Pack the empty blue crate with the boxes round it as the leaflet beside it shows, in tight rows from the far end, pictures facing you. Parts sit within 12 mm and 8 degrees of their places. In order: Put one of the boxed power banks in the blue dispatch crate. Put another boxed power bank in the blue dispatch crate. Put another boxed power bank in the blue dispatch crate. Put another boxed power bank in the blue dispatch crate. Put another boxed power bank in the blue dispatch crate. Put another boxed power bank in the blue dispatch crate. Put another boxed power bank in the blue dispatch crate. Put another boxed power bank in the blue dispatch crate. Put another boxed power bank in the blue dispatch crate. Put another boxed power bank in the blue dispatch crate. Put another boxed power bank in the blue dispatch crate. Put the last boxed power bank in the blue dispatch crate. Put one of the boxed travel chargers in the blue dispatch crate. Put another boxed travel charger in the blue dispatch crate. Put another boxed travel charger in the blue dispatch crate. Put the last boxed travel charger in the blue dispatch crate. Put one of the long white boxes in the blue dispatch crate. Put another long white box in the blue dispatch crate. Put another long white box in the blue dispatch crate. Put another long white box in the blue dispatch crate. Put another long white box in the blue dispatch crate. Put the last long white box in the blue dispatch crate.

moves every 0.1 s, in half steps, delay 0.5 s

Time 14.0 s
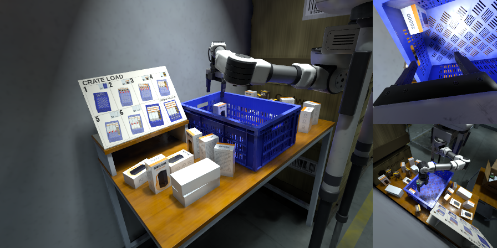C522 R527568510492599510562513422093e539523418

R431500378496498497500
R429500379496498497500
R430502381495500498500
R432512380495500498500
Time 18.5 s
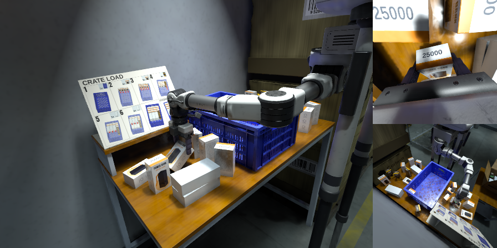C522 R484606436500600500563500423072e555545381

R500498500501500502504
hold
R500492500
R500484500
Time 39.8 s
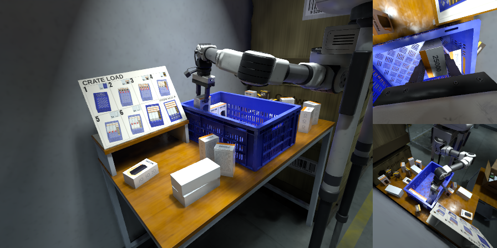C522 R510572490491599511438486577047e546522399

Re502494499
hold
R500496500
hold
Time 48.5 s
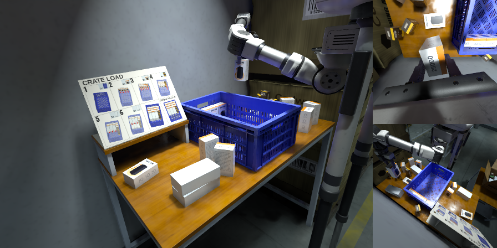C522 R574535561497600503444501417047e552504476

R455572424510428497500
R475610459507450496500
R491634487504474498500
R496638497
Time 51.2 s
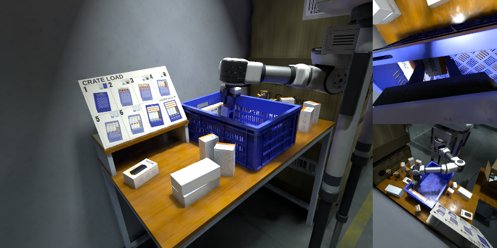C522 R548594525490599511562514423047e537526430

hold
hold
hold
hold
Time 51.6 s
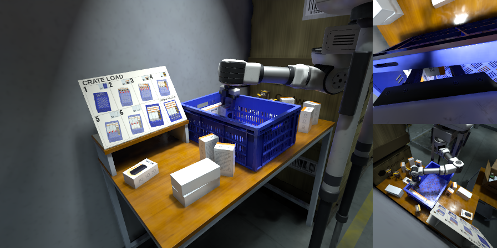C522 R547595528490599511562515423057e536527433

hold
R500502500
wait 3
R503476496
R505450493
R505430493
R504422495
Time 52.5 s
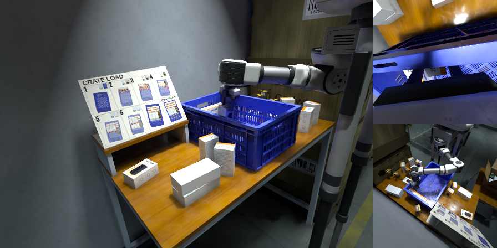C522 R547596527490599511562515423052e536527433

R503402496
R505386493500500500540
R524394468499500498540
R547418438500500496540
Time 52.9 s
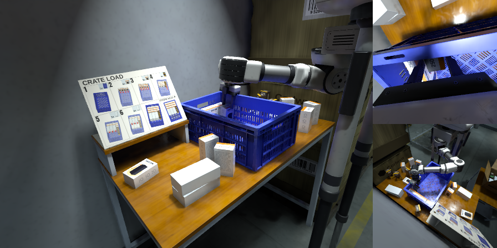C522 R548589527490599511562515423052e537525432

R569454415501498488540
R582484411502494481528
R589500450502494477500
R587504503502494477500
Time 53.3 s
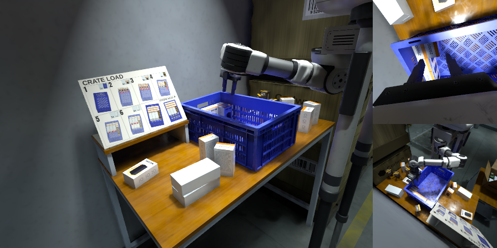C522 R549568525490599511562515423052e539515430

R580504560501496475500
R571502599502496477500
R563500618502496486500
R557502621
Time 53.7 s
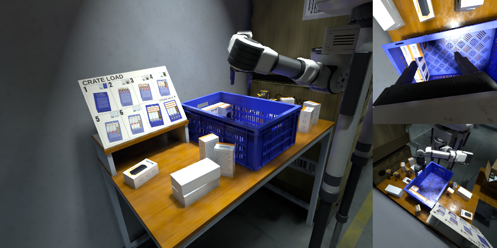C522 R561559511497599512564512424092e543511416

R556506619
R554520614
R541558589
R526596559
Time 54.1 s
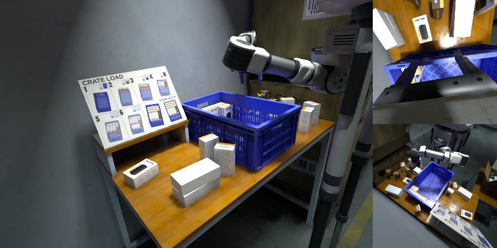C522 R578560519512598514568502426094e540513427

R509620527502500499500
R502630508
R498634501
R500628500
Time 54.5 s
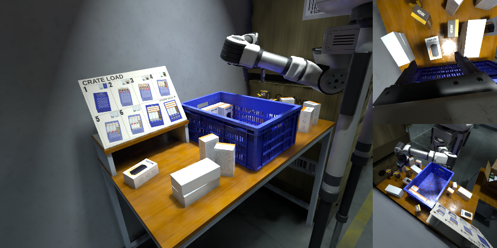C522 R591562546514598514569500427094e542510455

R503610501
R504584503
R504548503
R501520502
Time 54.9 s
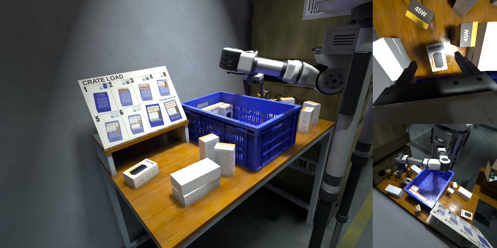C522 R593587552515598514568500427094e542520464

hold
hold
R500500500
hold
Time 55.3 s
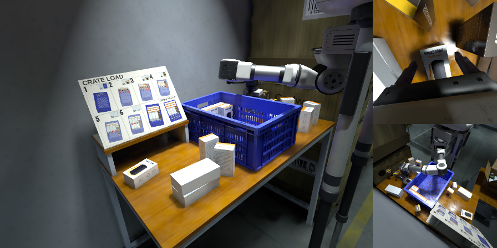C522 R594608552515598514568500427094e541531467

R500504500
R504524503
R508546507
R509556509
R506550508
R505530504
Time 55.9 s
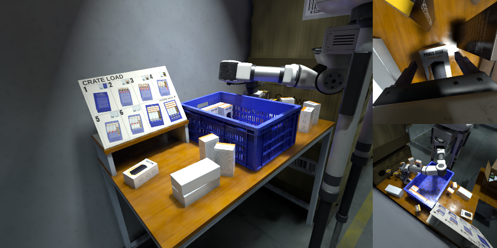C522 R594610552515598514568500427094e541532468

hold
hold
R500500500500500500475
hold
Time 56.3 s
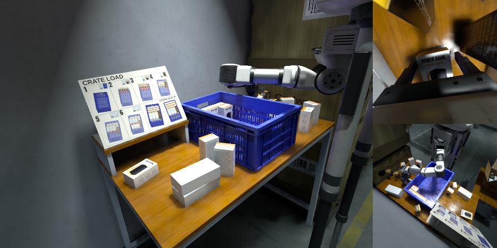C522 R595617553515598514568500427094e541536470

hold
hold
hold
hold
R499496498
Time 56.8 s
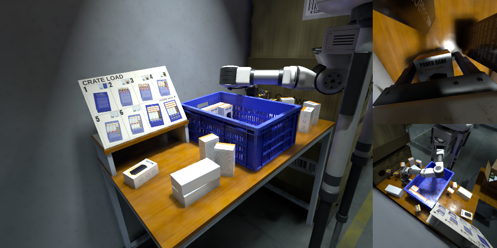C522 R596621554514598514568500427094e542538472

R496478497496500505500e503488505
R494456496490500512500
R493444495488500515500
R494442492485500514500
R495440494485500514500
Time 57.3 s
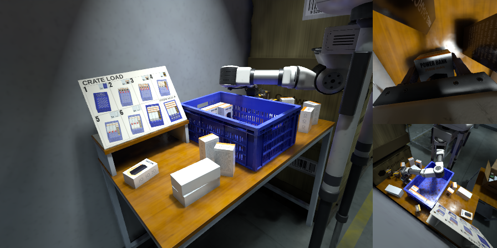C522 R596621554514598514568500427072e542538472

R495444494487500514500
R498464496
R497486499497500504500
R497498499
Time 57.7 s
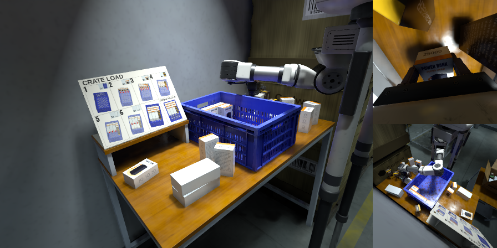C522 R595613553507599508568501427072e543533474

R500498500500500500493
hold
R500498500
R499498498498500501504
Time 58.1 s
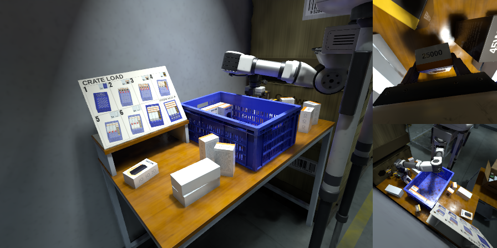C522 R594604552500600500568500427072e546524478

hold
R500498500
hold
R500492500
R500486500
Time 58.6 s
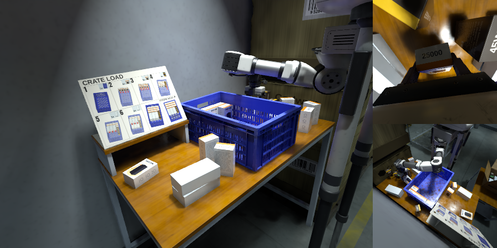C522 R594604552500600500568500427071e546524478

R500476500
R500470500
R500474500
R500484500
R500492500
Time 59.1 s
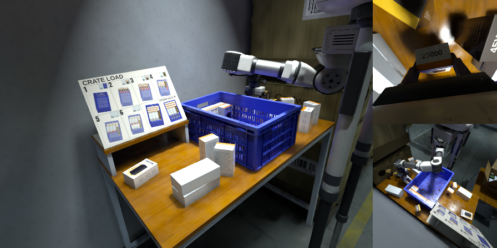C522 R594604552500600500568500427071e546524478

hold
hold
R499470498
R498440496501496502500
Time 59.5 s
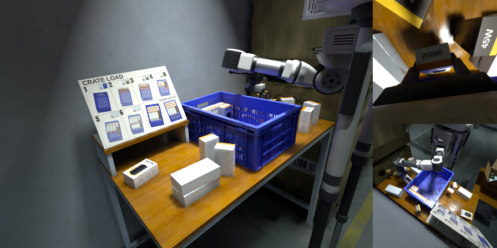C522 R594599552500600500568500427071e546522477

R493406495506486504500
R484388490512476505500e500446460
R478376489515468508500e493462452
R475376486518466509500e490480454
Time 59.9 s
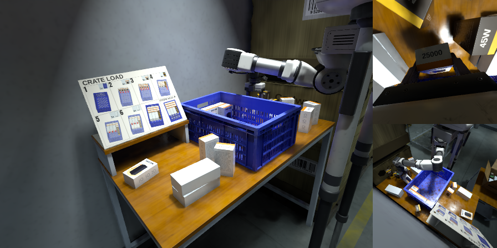C522 R594599552500600500568500427071e546521477

R466382482519464506500e487486448
R453392474519464506500e488480437
R441412463521462505500e482500429
R432430454522462504500e480510416
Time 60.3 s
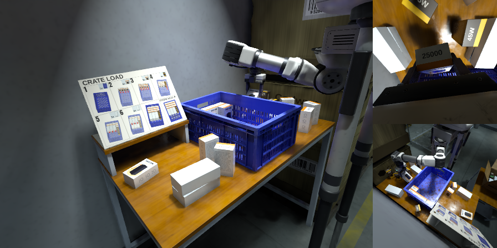C522 R592585551498600503573503432071e546512472

R421450451523464502500
R414464445522464500500
R403478437527460500500
R394486428530456498500
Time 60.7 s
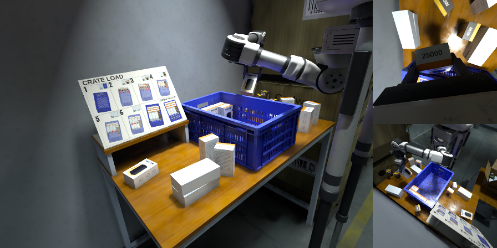C522 R586560548492599515587514453071e544508460

R391498428531456495500e506546362
R397510431530460493500e517548370
R412524442529464494500e520556389
R427534450525470496500e521560413
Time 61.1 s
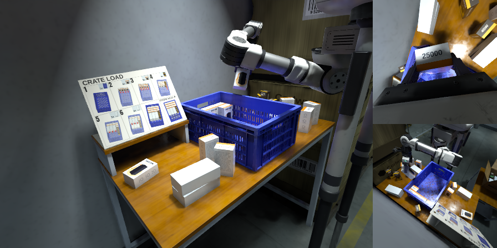C522 R571547539484595527596522481071e540511441

R442544460522474495500e519566427
R452550468520478494500e519566441
R472536481513486495500e514546461
R487516491505494497500
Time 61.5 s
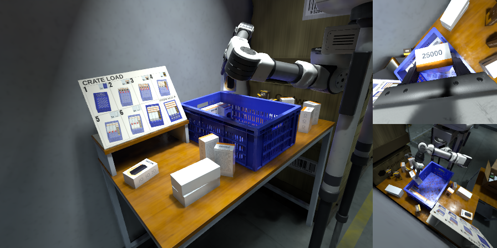C522 R549545524476588541597519516071e541519413

R497500499502498499500
R500498500
hold
hold
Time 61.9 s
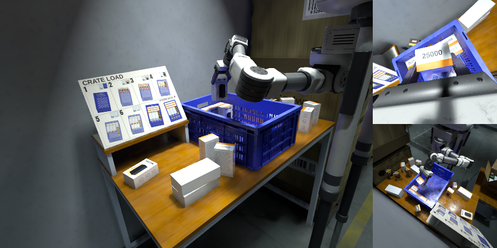C522 R533555514469580552591509540071e545533397

Re504480495
Re512454487
Re519430484
Re522422486
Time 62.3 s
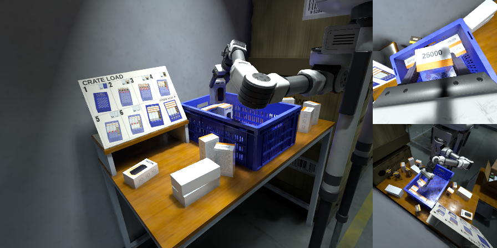C522 R532557513469579553590507543071e546536395

Re526420489
Re528422493
Re530422498
Re525438501
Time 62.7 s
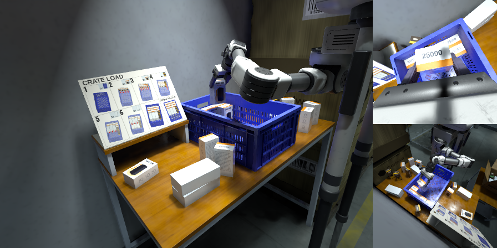C522 R532557513469579553590507543071e547532394

hold
hold
hold
R491550496513486495500
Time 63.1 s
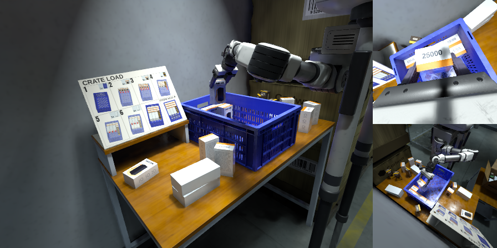C522 R532557513469579553590507543071e552516391

R484602490527474491500
R487630491532472488500
R496624497528476488500
R503610501522482491500
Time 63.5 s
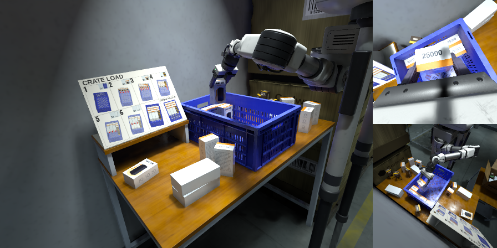C522 R532557513469579553590507543071e555508391

R503588501517486494500
R503554501
R503522501
hold
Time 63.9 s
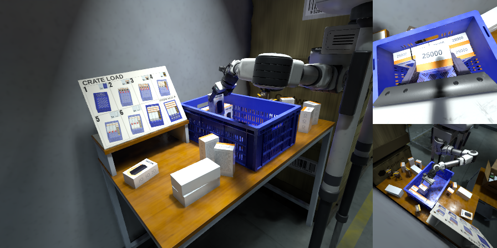C522 R529574512464572560583496555071e553521387

hold
hold
R495510512
R492518524e483510524
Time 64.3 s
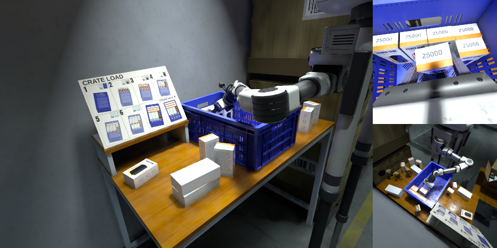C522 R529593512462566564577485562071e553544384

R494522528501500497500e481510530
R497516524499500498510e484512526
R497510513500500500505
hold
hold
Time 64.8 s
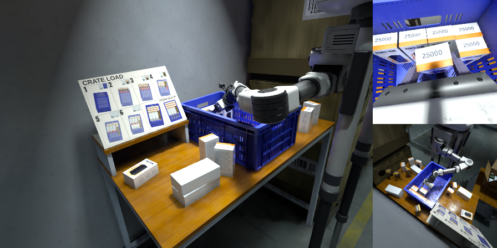C522 R529594513462566564577485562071e552545385

hold
hold
hold
hold
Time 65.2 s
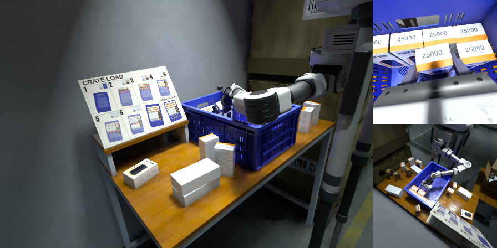C522 R528598518462567564577485562076e549548390

R497476499
R496450497
R498434496e500446496
R498428496
R501414497
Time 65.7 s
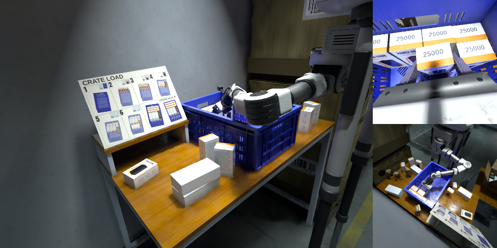C522 R528598518462567564577484562076e549548390

R512402496e510424497
R546410494
R585430490498498496494
R616464486492490484500
